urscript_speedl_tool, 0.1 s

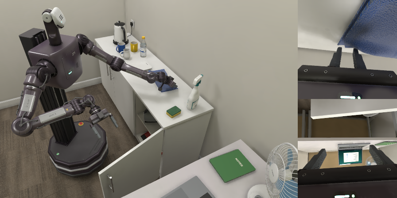R -213 926 818, 56 58 -60, 73 0 68, 110. L 242 1039 1437, 60 67 44, -58 0 81, 28. Camera 1802, 2 64 77, 100 -2 0

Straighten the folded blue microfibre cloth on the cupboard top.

speedl(in_tool([0.000, 0.000, 0.000, 0.00, 0.00, 0.00]), a=5) # right
rq_move(0) # right
speedl(in_tool([0.025, 0.006, 0.024, 0.00, 0.00, 0.00]), a=5) # left
rq_move(214) # left
